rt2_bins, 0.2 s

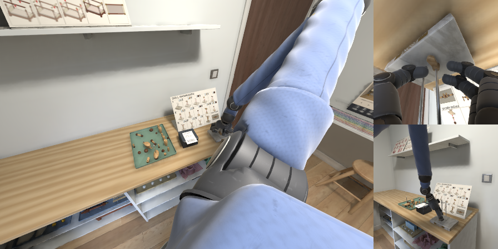R 281 -828 44, 21 -40 -89, 94 33 7, 30, tips 0 -26 159, 15 30 161, -15 24 160. Base. Head -56 40. Camera 99 -81 724, 43 -63 -65, -83 -56 0

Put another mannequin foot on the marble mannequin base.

0 120 142 128 168 147 112 207 128 128 128 128 123 127 128 128 128 128 128 128 128 128
